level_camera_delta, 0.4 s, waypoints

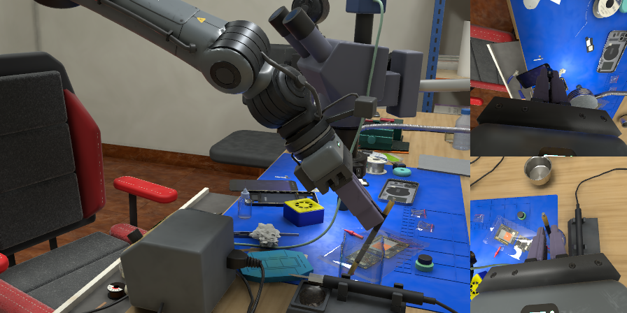R 193 288 688, 63 76 -13, -20 0 -98, 12. L 164 231 1196, 0 100 0, 82 0 -58, 9. Base. Camera 1160, 1 29 96, 100 -2 0

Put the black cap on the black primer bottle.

R500500499500500500514 L500500500500500500491 B500500500
